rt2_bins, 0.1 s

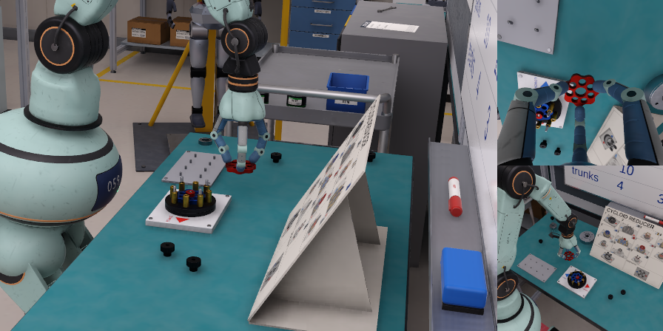R 349 -47 85, 1 1 -100, 97 -26 0, 45, tips 0 -29 146, 27 15 146, -28 16 146. Base. Camera 662 -1606 656, -17 92 -34, 98 20 5

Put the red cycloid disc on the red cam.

0 116 110 133 128 128 139 201 128 128 128 128 128 128 128 128 128 128 128 128
